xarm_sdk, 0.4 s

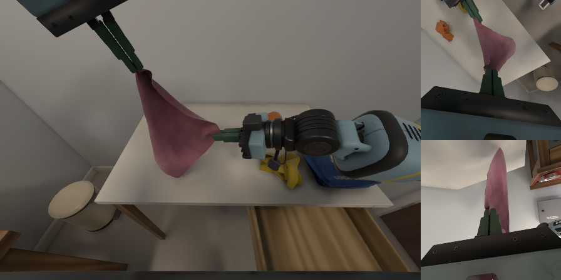R 471 -21 1032, 33 87 -35, -94 35 -3, 2. L 476 138 1209, 28 -21 -94, -44 84 -32, 2. Base. Head 0 46. Camera 202 0 1293, 70 0 -72, 0 -100 0
right.set_servo_cartesian([471.1, -21.0, 1032.3, -175.4, 69.2, -106.0])
right.set_gripper_position(14)
left.set_servo_cartesian([475.9, 138.4, 1208.9, -161.0, 7.9, -149.3])
left.set_gripper_position(12)
base.move(0.0, 0.0, 0.0)
head.move(0.0, 45.9)

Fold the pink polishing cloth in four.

right.set_servo_cartesian([466.4, -39.9, 1055.3, -176.8, 58.9, -103.6])
right.set_gripper_position(0)
left.set_servo_cartesian([473.3, 147.2, 1195.6, -157.7, -0.8, -138.1])
left.set_gripper_position(0)
base.move(0.1, -0.1, 0.0)
head.move(-0.1, 45.9)
